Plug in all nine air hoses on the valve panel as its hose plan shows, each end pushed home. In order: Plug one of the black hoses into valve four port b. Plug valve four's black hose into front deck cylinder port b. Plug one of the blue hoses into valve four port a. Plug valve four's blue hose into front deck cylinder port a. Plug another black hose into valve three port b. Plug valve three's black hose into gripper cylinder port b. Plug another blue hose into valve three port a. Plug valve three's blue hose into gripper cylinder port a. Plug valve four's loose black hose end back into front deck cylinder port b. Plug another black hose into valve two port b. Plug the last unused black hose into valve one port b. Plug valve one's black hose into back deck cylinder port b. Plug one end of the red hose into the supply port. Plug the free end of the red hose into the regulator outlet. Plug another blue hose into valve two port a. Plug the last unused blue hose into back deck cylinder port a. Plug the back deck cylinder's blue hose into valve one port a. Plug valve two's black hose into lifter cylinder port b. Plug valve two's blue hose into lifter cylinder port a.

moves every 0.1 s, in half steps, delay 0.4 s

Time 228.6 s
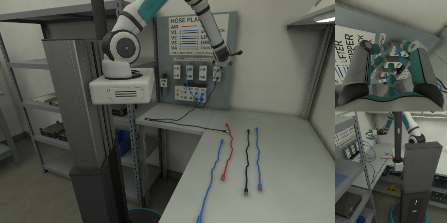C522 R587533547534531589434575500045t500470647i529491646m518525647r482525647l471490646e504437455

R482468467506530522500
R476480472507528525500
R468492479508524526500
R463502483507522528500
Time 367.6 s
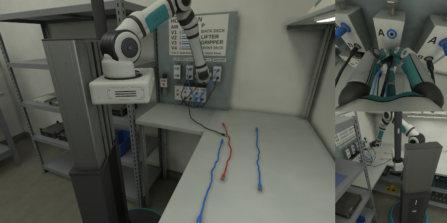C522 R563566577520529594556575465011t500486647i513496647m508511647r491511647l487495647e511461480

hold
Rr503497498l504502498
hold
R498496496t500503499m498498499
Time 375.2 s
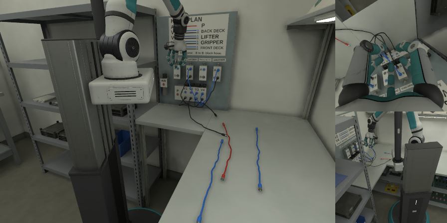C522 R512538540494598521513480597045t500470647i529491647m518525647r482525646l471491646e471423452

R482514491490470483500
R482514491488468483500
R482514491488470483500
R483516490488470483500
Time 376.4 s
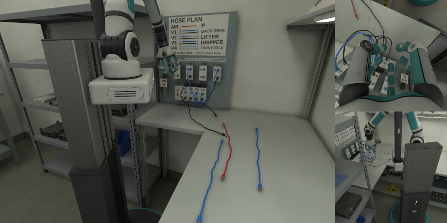C522 R502548534526597501443514581045t500470647i529491647m518525647r482525646l471491646e465423457

R484520491488468486500
R486518492490472487500
R487514490490474490500
R492510491493480492500
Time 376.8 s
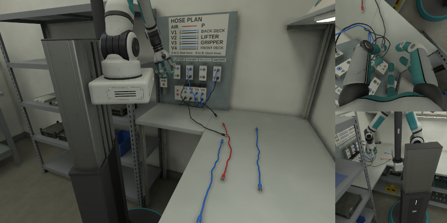C522 R499553533536593500427528562045t500470647i529491647m518525647r482525646l471491646e463424459

R494506495495486494500
R495504496
hold
hold
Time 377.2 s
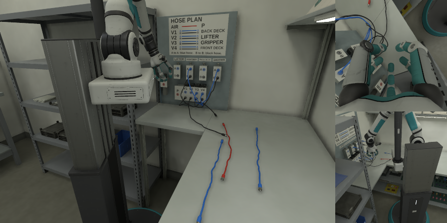C522 R496556532543590501419538545045t500470647i529491647m518525647r482525646l471491646e461425461

hold
hold
R502498497
hold
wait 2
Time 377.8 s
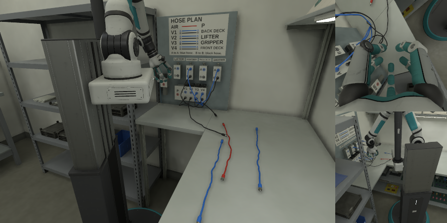C522 R495557531545590501418540542045t500470647i529491647m518525647r482525646l471491646e460425462

R498504496497492498500
R495508494494484495500
R489514492492476491500
R486518492488470489500t500502500i499500500m499499500r501499500l501500501
R484518491488468489500l500499500
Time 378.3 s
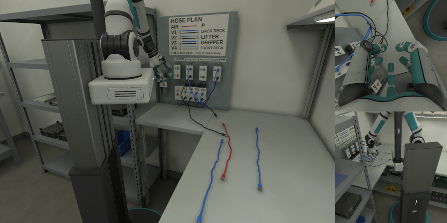C522 R496557531545589501418540541045t500470647i529491647m518525647r482525646l471491646e460425462

R486518489488466489500t500505498i494502498m496495498r504495498l505501498
R486520489488466489500t500501500i499500500m499499500r500499500l501500500
R487520490487468490500t500501500r500499500
R488516493489474492500t500503499i497501499m498497499r502497499l503501499
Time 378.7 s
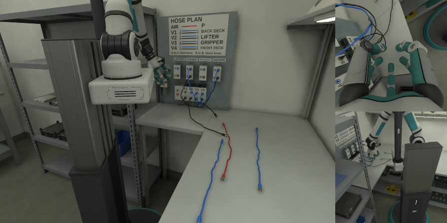C522 R494560530550587503415547524044t500470647i529491647m518525647r482525646l471491646e459426464

R490512493492480494500t500500501i500500501m500500501r500500501l500500501
R493508492494484495500t500501500i498501500m499498500r501499500l502501500
R496504495497490498500t500498501i501500501m501501501r500501501l499500501
R500502497498494499500
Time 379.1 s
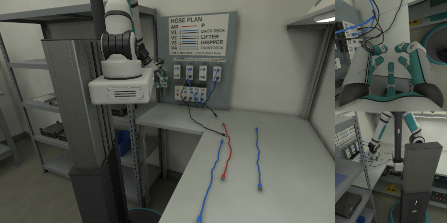C522 R491564529555583509417556497039t500473646i526491646m516522646r483522646l473491646e456427467

hold
hold
R501498496
hold
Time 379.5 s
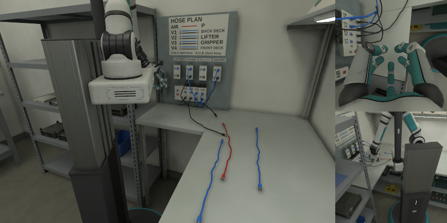C522 R489567528557581512420558484037t500473647i525492646m516521646r484522646l474492646e455428468

hold
R508502496505504504500
R516504492510510507500
R526506489512516511500
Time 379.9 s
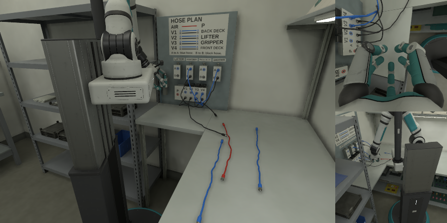C522 R489567528557581512421558483038t500473647i526492647m516522647r484522646l474492647e455428468

R532508487515520516500
R535510483517522518500
R538510483518524519500
R538510483520526517500
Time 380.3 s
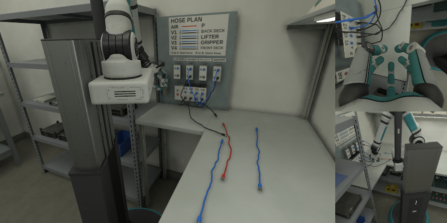C522 R491568527555583513418556490038t500473647i526492647m516522647r484522646l474492647e456428468

R538510483520526517500
R538510483518526519500
R538510483517526518500
R535510483517526518500
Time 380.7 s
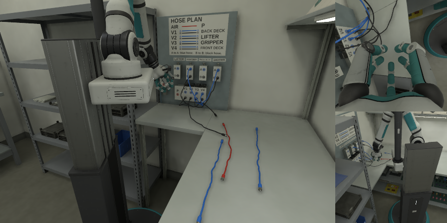C522 R500571524544588516411542515038t500473647i526492647m516522647r484522646l474492647e463426464

R535510483517526518500
R535510483517526518500
R535512483516526519500
R535510483516528519500
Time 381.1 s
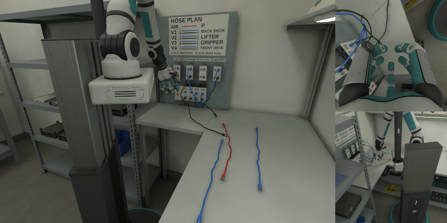C522 R508573521535592520411525538038t500473647i526492647m516522647r484522646l474492647e470426463

R536510485517528518500
R536510485517526518500
R535510483517526518500
R535510483516526519500
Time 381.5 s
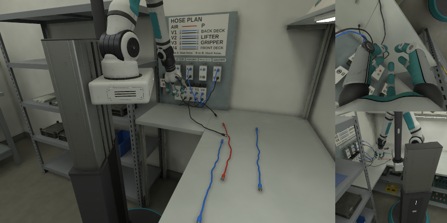C522 R516576518526593525419507558038t500473647i526492647m516522647r484522646l474492647e476427461

R535510483516526519500
R533510482516526519500
R535510483516526519500
R535510483516526519500
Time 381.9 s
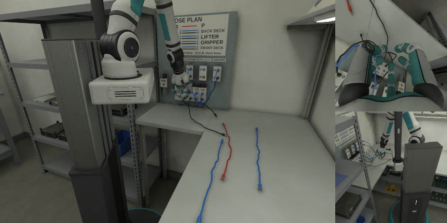C522 R523579516519593531431490572038t500473647i526492647m516522647r484522646l474492647e482429461

R534510485517526520500
R532510484517524520500
R531510485516524522500
R532510487516524522500
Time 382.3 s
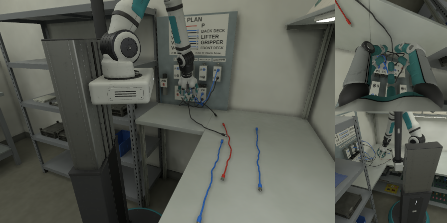C522 R532582512511591540452469582038t500473647i526492647m516522647r484522646l474492647e493432459

R530510487516522522500
R528510489519522522500
R527510490519522522500
R527508490519520524500
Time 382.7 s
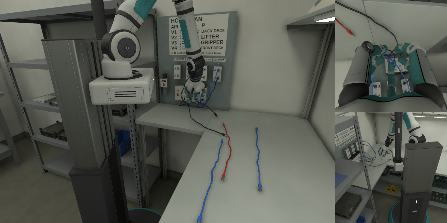C522 R539584510504587550475453584038t500473647i526492647m516522647r484522646l474492647e502437456

R523508492518518526500
R521510496518516526500
R518510499519516524500
R511506506520514527500
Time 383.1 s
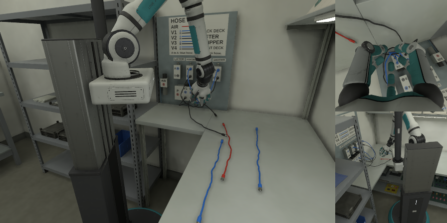C522 R546587509498579561499439579038t500473647i526492647m516522647r484522646l474492647e512443453

R503504512520508530500
R490502523520504530500
R482500531519500529500
R479498532515496526500
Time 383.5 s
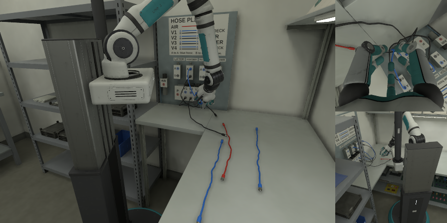C522 R550589509490568572522431569038t500473647i526492647m516522647r484522646l474492647e521451451

R481498526512496521500
R485498516509498514500
R490498510506498509500
R494498505
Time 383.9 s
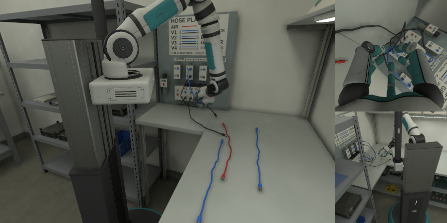C522 R547589516476555580538429560038t500473647i526492647m516522647r484522646l474492647e527459453

R497496500502500501500
R498498499
hold
R498498499
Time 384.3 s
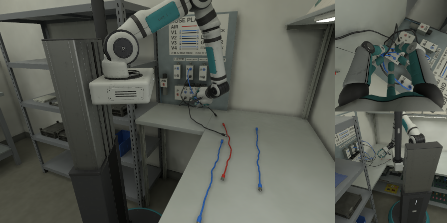C522 R544589519471550582543430557038t500473647i526492647m516522647r484522646l474492647e528462455

hold
hold
hold
R497496498
hold
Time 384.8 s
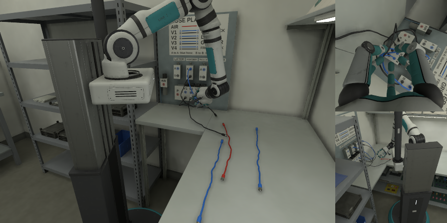C522 R544589520471549582543430557038t500473647i526492647m516522647r484522646l474492647e529463455

R497498498
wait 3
R490504513t500501500i499500500m500499500
R486512529t500504498i495502498m497495498r503496498l505502498
R479520544t500502500i499500500m499499500r501499500l501500500
R475524554i498500499m499499499r501499499l502500499
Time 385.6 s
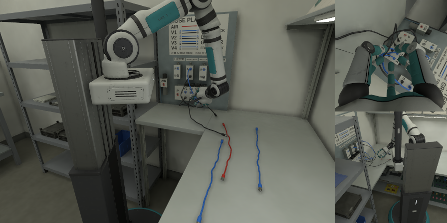C522 R544588519471549582543430557038t500473647i526492647m516522647r484522646l474492647e528462455

R477522550t500503499i495501498m497496498r503496498l505501498
R485518541t500499500i501500500m500501500r499500500l499500500
R491516528t500503499i497501499m498497499r502497499l503501499
R493512520t500505498i494502498m496495498r503495498l506502498
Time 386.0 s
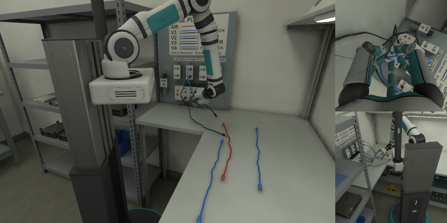C522 R540593529471549582543430557033t500475646i523492646m515520646r486520646l476492646e527466462

R496506512m496494497
R498502506t500498501i503499502m502502502r498503502l497499502
R500502503
R502502501t500499501i501500501m500501501r500501501l499500501
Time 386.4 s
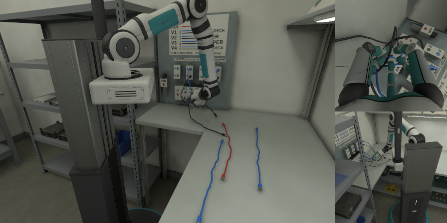C522 R538597537471549582543430557027t500478645i520493645m512517645r487517645l479493645e527470468

R503500502t500499501i501500501m500501501r499501501l499500501
R504500501t500503501i497501501m498497501r502497501l503501501
R503500500t500503501i497501501l503501501
R501500498t500505500i496501500m498496500r503497500l504501500
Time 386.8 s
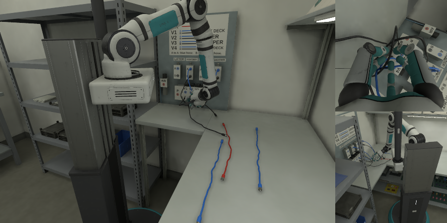C522 R538598538471549582543430557029t500477646i521493646m513518646r486519646l478493646e527471469

Rt500505500i495502500m497495500r503496500l505502500
Rt500505500i495502500r503496500l505502500
Rt500502499i497501499m498498499r501498499l502501499
Rt500505497i492502496m495494496r505493496l508502496
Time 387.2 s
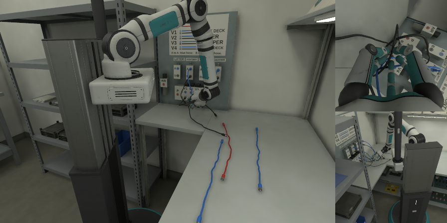C522 R539599539471549582543430557022t500481647i518494647m511515647r488516647l481494647e527472469

Rt500503500i498501500m498499500r502497500l503501500
Rt500501500i497501499m498498499r502497499l503502499
Rt500503498i494502496m497495497r503494496l506503496
Rt500505497i491503495m495492495r505491494l509504494
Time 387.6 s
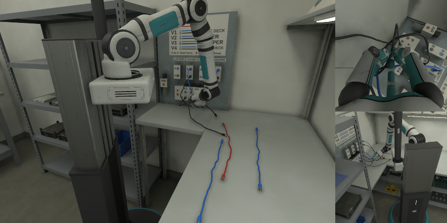C522 R539599539471549582543430557013t500485646i514496646m508511646r491513646l485495646e527472469

hold
R497498498m496495497
R494496495r504493497l507504497
R486496495
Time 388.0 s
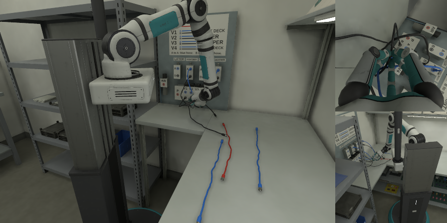C522 R539599539471549582543430557007t500488645i511496645m506508645r493511645l488495645e527472469

R482496494
R475496494
R469494492
R467494491
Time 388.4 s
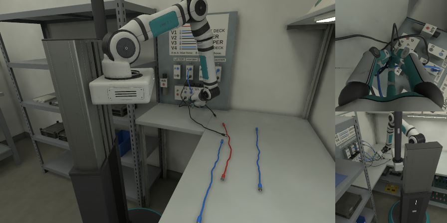C522 R538598538471549582543430557006t500489645i511496646m506507645r494511645l489495645e527472469

R469496492
R479496494
R491498496
R495498496
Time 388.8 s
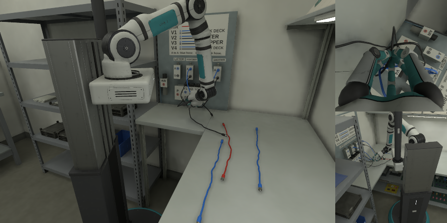C522 R532598537471549582543430557006t500489645i511496646m506507645r494511646l489495646e525469469

R497498498
hold
hold
hold
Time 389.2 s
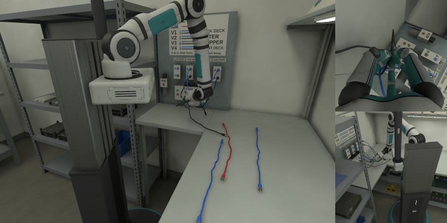C522 R530598536471549582543430557006t500489645i511496646m506507645r494511646l489495646e524469470

hold
hold
hold
hold
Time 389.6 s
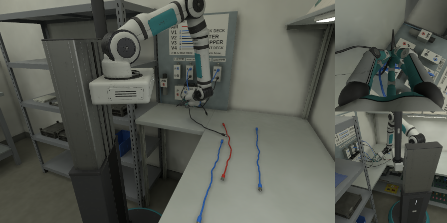C522 R530598536471549582543430557006t500489645i511496646m506507645r494511646l489495646e524469470

hold
hold
hold
R497496498499496494500t500507497i488504493m494491494r506489493l511506493
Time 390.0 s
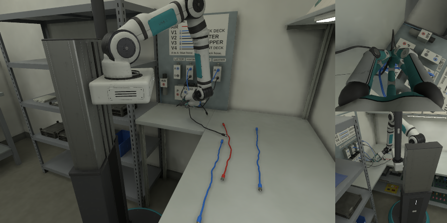C522 R530598536471549582543430557006t500489645i511496646m506507645r494511646l489495646e524469470

R494496498498490489500t500509495i484506490m491489491r508486490l515507490
R491494498499486482500t500509495m491489491
R490492497498484476500t500509495r508487491
R488492496495480474500t500508495i486505491m493490492
R488492496494478471500i487505491l514506491
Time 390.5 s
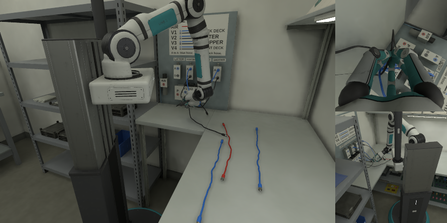C522 R530597536471550581540429558004t500490645i510496645m505506644r494510645l489495645e524468470

R488492499496478472500t500507496i487505492m493491493r507488492l513506492
R488492499496476472500i488505492m494491494l512506492
R488492499496476472500m494492494r506489493
R488492499497476473500t500506496i489504493l511506493
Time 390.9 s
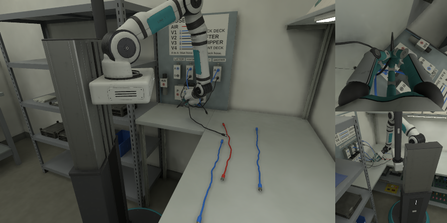C522 R528597536470557577521426563003t500490645i509496645m504506644r495510645l490495645e521464470

R488492496496476475500t500506497m495493495r506490494
R488492496495476474500i490504494r505490494l510505494
R487492498496476472500t500505497r505491494
R488492499497474473500i491504495m496494496r505491495l509505495
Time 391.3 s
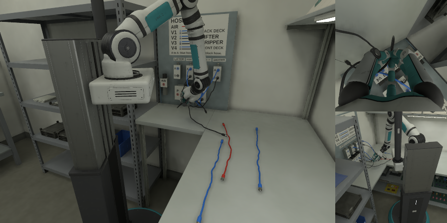C522 R525596536470566569490426567003t500490645i509496645m504506644r494510645l490495645e516458471

R488494499496474475500t500504498i492503496m496495497r504492496l508505496
R490492497496474475500t500503498i493503496m497496497r503493496l507505496
R487492498496474475500i494503496m497496497r503494496l506504496
R487492498498474476500t500502499i495502497m498497498r502495497l505504497
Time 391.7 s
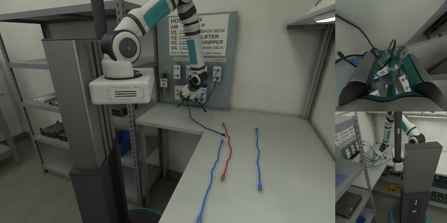C522 R523594535472574561462433564003t500490645i509496645m505506644r494510645l490494645e511453472

R488494499498472476500t500498502i502500501m503504503r499499501l499502501
R488494499496472475500m504505503r499499501l499502501
R488492499496474475500r499498500l499503500
R488494499497474478500m501501500
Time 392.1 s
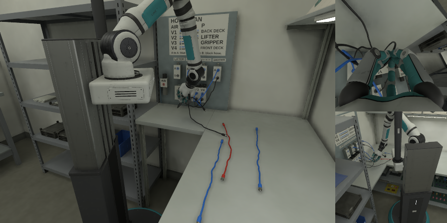C522 R521594535475580555441442556005t500490645i510496646m505507645r494511646l489494646e507450473

R488494499497472478500r500497499l501504499
R488494499497472478500l502504498
R488494499497472478500r500496498l502505498
R487494500497472478500r501496498
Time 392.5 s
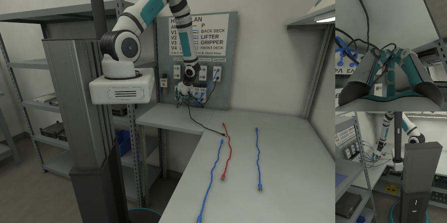C522 R519593535480585548419458541011t500488647i512496647m508511647r492512648l486494648e502446474

R487494500497470478500l502505498
R487494500497470478500l502505498
R488494499497472478500r501495499
R488494499497472478500r501495498l503506498
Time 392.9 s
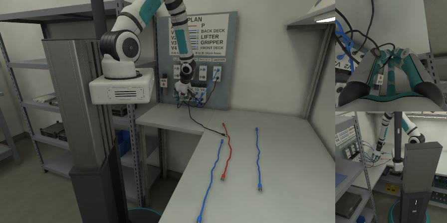C522 R517592535485589542406474522010t500488647i512496647m508511647r492512647l487494647e497444475

R487496500497470478500
R487496500496470479500
R489494502497472480500l503506497
R489494502497470480500r501495498l503507497
